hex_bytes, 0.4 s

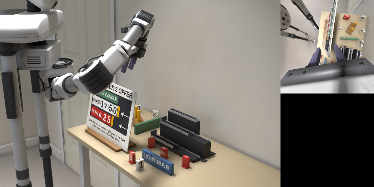R -55 388 1538, -32 91 27, 56 -5 83, 42. Base. Camera 753, 0 31 95, 100 0 0

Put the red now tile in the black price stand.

895A059029BE8AF4E99D4800800800
